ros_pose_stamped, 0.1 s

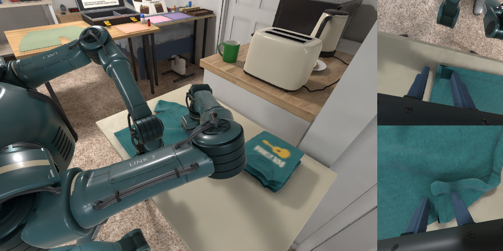R 516 -117 21, 0 0 -100, 95 -32 0, 38. L 304 -152 21, 0 0 -100, 0 100 0, 38. Base. Camera 145 -469 553, 50 55 -67, 75 -66 3
right_pose: {position: {x: 0.5155, y: -0.1166, z: 0.0208}, orientation: {x: 0.811, y: 0.585, z: 0.002, w: 0.002}}
right_gripper: {position: 0.0382}
left_pose: {position: {x: 0.3039, y: -0.1521, z: 0.0206}, orientation: {x: 0.001, y: 1.000, z: -0.001, w: 0.001}}
left_gripper: {position: 0.0384}
base: {forward: 0.0000, left: 0.0000, turn_left: 0.000}

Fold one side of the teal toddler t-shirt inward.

right_pose: {position: {x: 0.5155, y: -0.1166, z: 0.0192}, orientation: {x: 0.811, y: 0.585, z: 0.001, w: 0.002}}
left_pose: {position: {x: 0.3037, y: -0.1525, z: 0.0189}, orientation: {x: 0.001, y: 1.000, z: -0.001, w: 0.001}}
base: {forward: 0.0001, left: 0.0000, turn_left: 0.000}
